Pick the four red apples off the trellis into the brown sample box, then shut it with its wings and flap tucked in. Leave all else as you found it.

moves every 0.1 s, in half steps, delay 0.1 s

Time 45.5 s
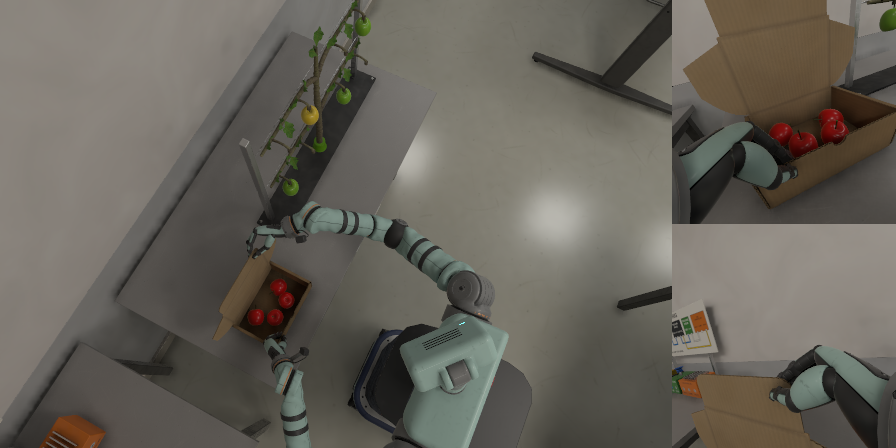C571 R441821335452546425412479543000t514535604i518545605m503542605e547843358 L458874283523585548590500456000t512466604i518457606m502456604e485860182

hold
hold
R503496498503500505500
R503496498505500511500
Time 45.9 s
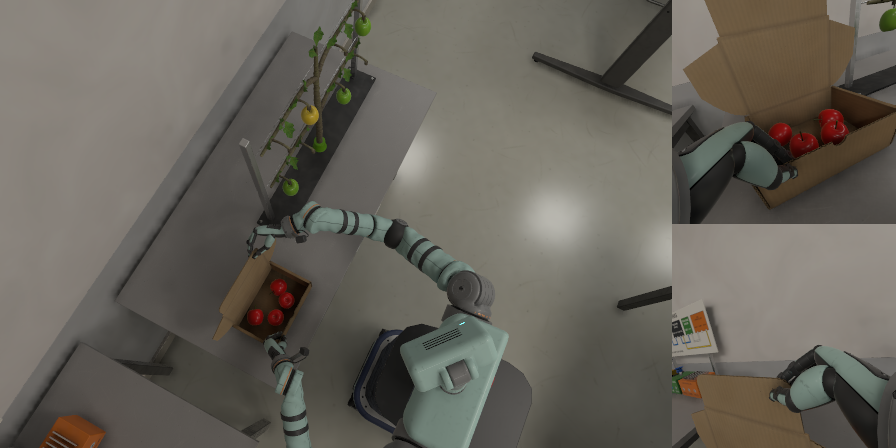C571 R441821335452546425412479543000t514535604i518545606m502542605e547843358 L458874283523585548590500456000t512466604i518457606m502456604e485860182

R503496498508500519500
R504496499513500525500
R505498497516500530500
R505498497516500533500e504534475
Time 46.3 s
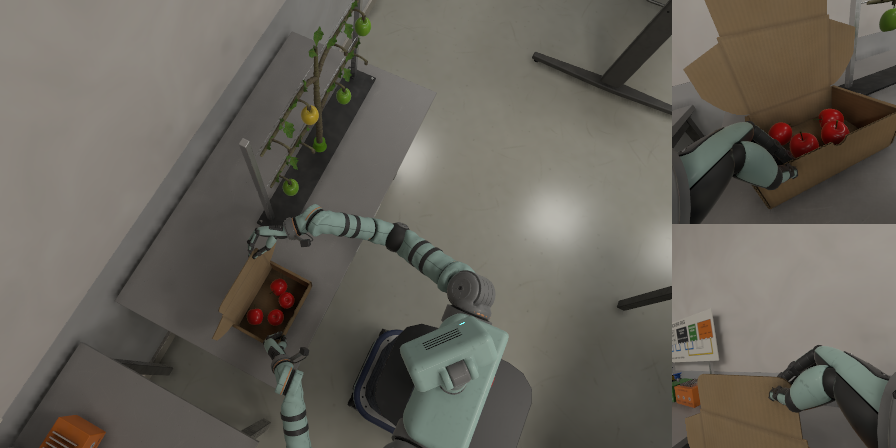C571 R441821335445544429417462541000t515535604i518545606m502541604e548847356 L457874283523585548590500456000t512466604i518457606m502456604e485860182

R507498495516500533500t502534478i497473484m502491494
R508498494516500533500
R511498495516500533500
R513500494516500533500
